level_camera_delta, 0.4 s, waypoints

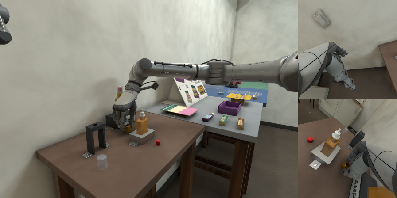R -87 267 613, 0 100 0, -53 0 -85, 12, tips 15 29 134, 17 67 135, 7 47 76, -11 44 68. L -209 -27 196, 0 100 0, 98 0 -20, 104, tips 9 10 133, 25 -112 135, 6 -113 135, -11 -113 131. Camera 292, 0 24 97, 100 -1 0

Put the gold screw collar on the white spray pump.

R509453494500447499488t501514496i502486496m500500495r499501496 L500500500500500500500
